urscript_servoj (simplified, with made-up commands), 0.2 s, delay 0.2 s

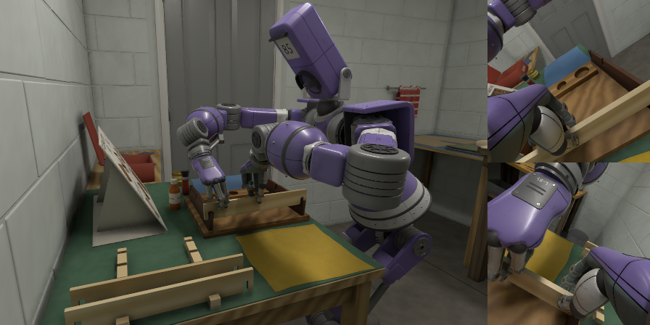R joints 127 16 -97 83 127 -59 -42, 464 100 88, -17 0 -99, -18 98 3, 3, tips 18 36 124, 25 54 125, 9 54 125, -10 43 56. L joints 115 62 -80 137 94 -57 -4, 355 78 91, -3 -2 -100, -20 98 -1, 3, tips 17 -36 124, 25 -54 126, 5 -54 125, -10 -33 66. Torso joints 334. Base. Camera 559 883 395, -19 -95 -23, -98 20 1
right: servoj([2.2172, 0.2798, -1.6908, 1.4453, 2.2250, -1.0364, -0.7278])
right: rq_move(248)
right: set_thumb([0.018, 0.036, 0.124])
right: set_index([0.025, 0.054, 0.125])
right: set_middle([0.009, 0.054, 0.125])
right: set_ring([-0.010, 0.043, 0.056])
left: servoj([2.0051, 1.0880, -1.3939, 2.3984, 1.6472, -1.0015, -0.0744])
left: rq_move(247)
left: set_thumb([0.017, -0.036, 0.124])
left: set_index([0.025, -0.054, 0.126])
left: set_middle([0.005, -0.054, 0.125])
left: set_ring([-0.010, -0.033, 0.066])
set_torso([0.334])
set_base([0.000, 0.000, 0.0000])

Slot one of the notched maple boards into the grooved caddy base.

right: servoj([2.2253, 0.2711, -1.7171, 1.4348, 2.2401, -1.0204, -0.7520])
right: rq_move(255)
right: set_thumb([0.021, 0.070, 0.107])
right: set_index([0.020, 0.039, 0.119])
right: set_middle([0.005, 0.037, 0.116])
right: set_ring([-0.010, 0.042, 0.057])
left: servoj([1.9932, 1.0886, -1.4016, 2.3880, 1.6260, -0.9960, -0.0905])
left: rq_move(255)
left: set_thumb([0.019, -0.070, 0.108])
left: set_index([0.020, -0.036, 0.118])
left: set_middle([0.005, -0.038, 0.116])
set_base([0.000, 0.000, 0.0001])
